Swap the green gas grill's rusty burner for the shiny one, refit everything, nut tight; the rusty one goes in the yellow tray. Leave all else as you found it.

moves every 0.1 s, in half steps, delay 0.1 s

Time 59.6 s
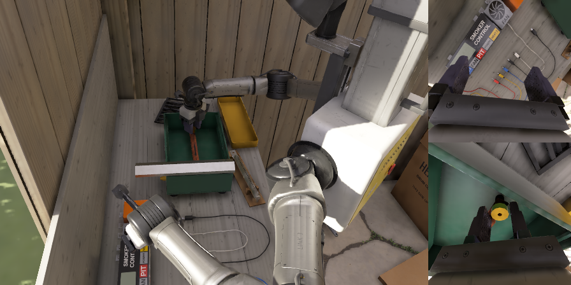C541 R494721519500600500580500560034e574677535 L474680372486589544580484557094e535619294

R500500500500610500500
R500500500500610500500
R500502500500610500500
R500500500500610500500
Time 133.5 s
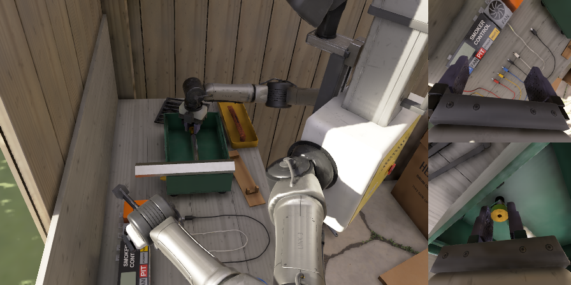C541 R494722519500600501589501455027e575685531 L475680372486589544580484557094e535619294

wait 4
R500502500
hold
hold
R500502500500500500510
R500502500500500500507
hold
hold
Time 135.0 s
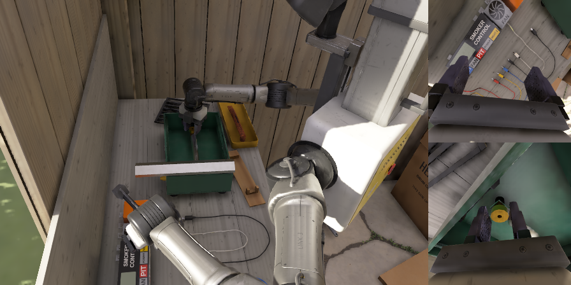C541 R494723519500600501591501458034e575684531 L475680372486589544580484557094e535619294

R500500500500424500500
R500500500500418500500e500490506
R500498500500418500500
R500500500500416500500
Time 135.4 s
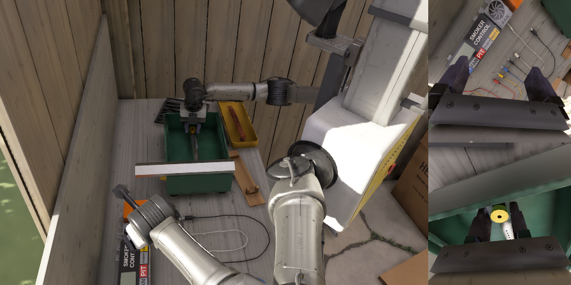C541 R495723519499600501599500516034e575682533 L475680372486589544580484557094e535619294

R500500500500416500500
R500500500500416500500
R500498500500436500500
R500500500500470500500
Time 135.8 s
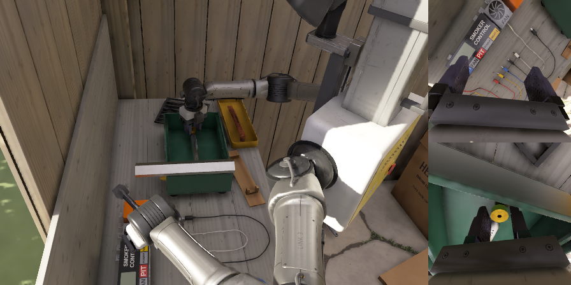C541 R494722519499600500574500568034e575678534 L475680372486589544580484557094e535619294

hold
hold
R500500500500500500466
hold
hold
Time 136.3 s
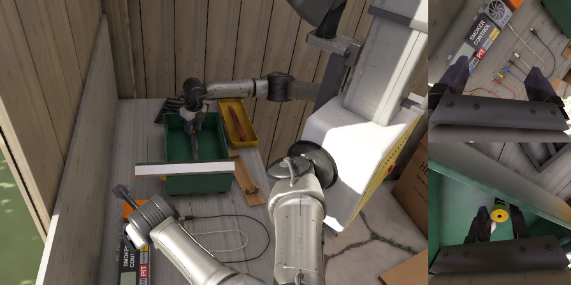C541 R494722519499600500571500570030e575678534 L475680372486589544580484557094e535619294

hold
hold
hold
R500500500500516500500
R500500500500544500500
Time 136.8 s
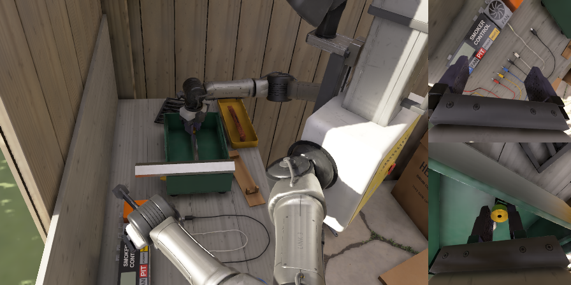C541 R494722519499600500572500569027e575679534 L475680372486589544580484557094e535619294

R500500500500566500500
R500500500500572500500
R500500500500572500500
R500500500500572500500
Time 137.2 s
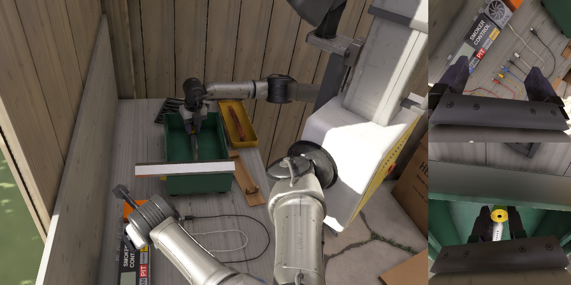C541 R494722519499600501596500528027e575681533 L475680372486589544580484557094e535619294

R500500500500570500500
R500500500500572500500
R500500502500558500500
R500500500500490500500
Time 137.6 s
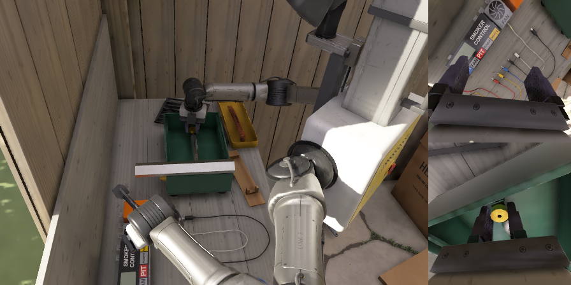C541 R494722519500600501597500477027e575683532 L475680372486589544580484557094e535619294

hold
hold
R502500500
hold
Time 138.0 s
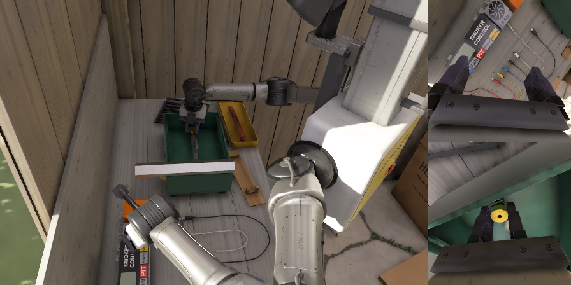C541 R494722519500600501599500485026e575683532 L475680372486589544580484557094e535619294

R502500500500500500500 L502500500
R502500500500516500500
R502500500500532500500
R502500500500528500500
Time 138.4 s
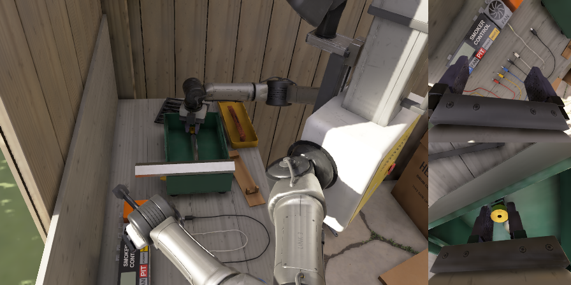C541 R494722519500600501598501479027e575683532 L475680372486589544580484557094e535619294

R502500500500516500500
hold
hold
R502500502500504500510
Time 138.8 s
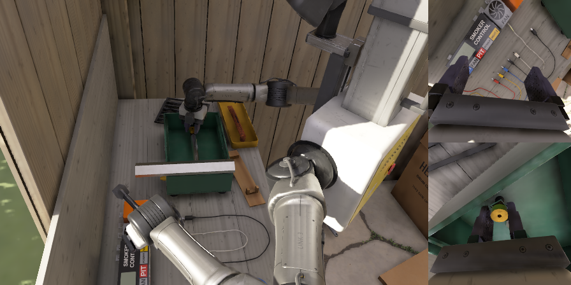C541 R494723519500600501596501471027e575683532 L475680372486589544580484557094e535619294

R502500502500504500508
hold
hold
R500500500500498500500
R498500498500464500500
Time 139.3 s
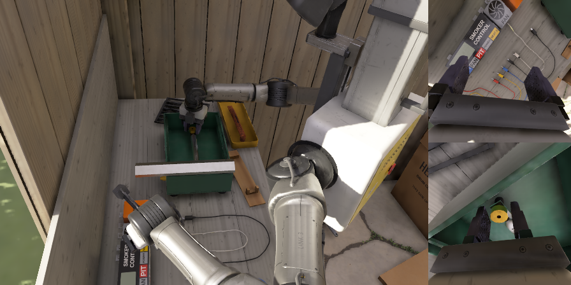C541 R495723519500600501596501470035e575683532 L475680372486589544580484557094e535619294

R500500498500428500500
R500500502500410500500
R500500502500406500500
R500500500500406500500
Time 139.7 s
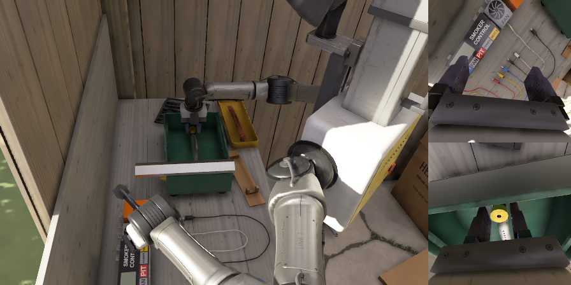C541 R495723519499600501595501531035e575680534 L475680372486589544580484557094e535619294

R500498500500410500500
R500500500500440500500
hold
hold
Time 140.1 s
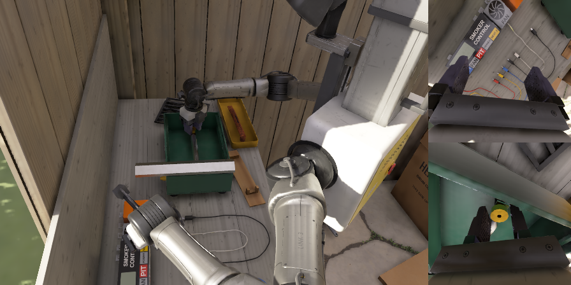C541 R495723519499600500573500569035e575678535 L475680372486589544580484557094e535619294

R500500500500500500466
hold
hold
hold
hold
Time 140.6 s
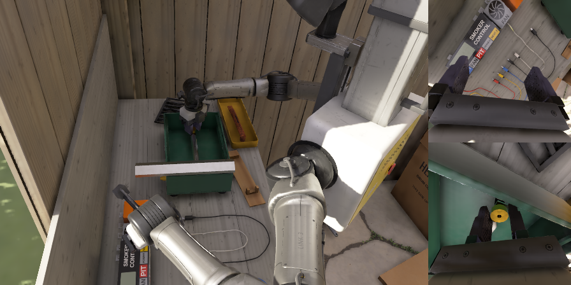C541 R494723519499600500572501569027e575678535 L475680372486589544580484557094e535619294

hold
R500500500500504500500
R500500500500528500500
R500500500500558500500
R500500500500572500500
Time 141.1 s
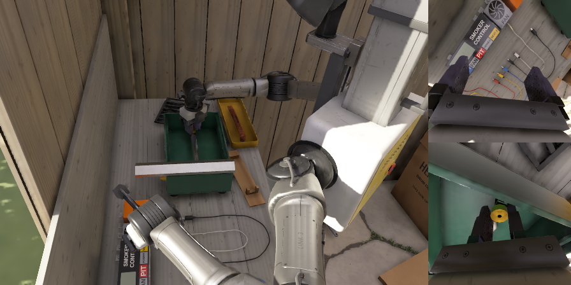C541 R494723519499600501581500559027e575678535 L475680372486589544580484557094e535619294

R500500500500574500500
R500500500500574500500e500518490
R502500500500574500500
R502500500500576500500
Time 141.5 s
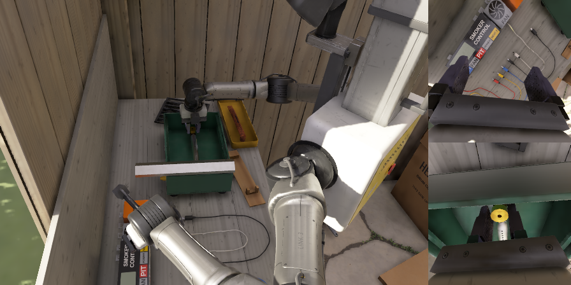C541 R494722519499600501600500509028e575682533 L475680372486589544580484557094e535619294

R502500502500570500500
R502500502500546500500
hold
R502500500500506500500
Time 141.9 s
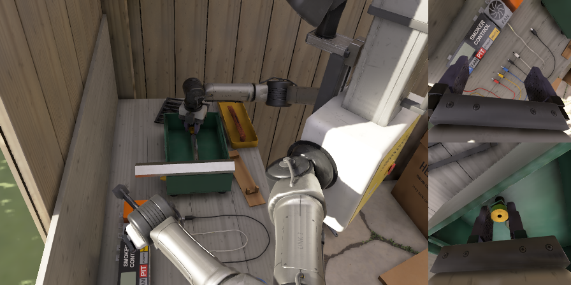C541 R494722519500600501595501470027e575683532 L475680372486589544580484557094e535619294

hold
hold
R502500500500522500500
R502500500500538500500
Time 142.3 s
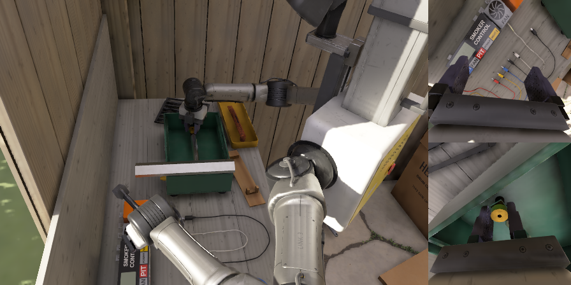C541 R494722519500600501595501467027e575684532 L475680372486589544580484557094e535619294

R502500500500528500500
hold
hold
R502502500500502498510
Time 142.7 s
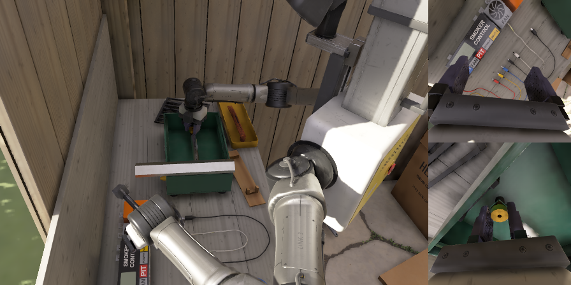C541 R494722519500600501588501453027e575684531 L475680372486589544580484557094e535619294

R502502500500502498508
hold
hold
hold
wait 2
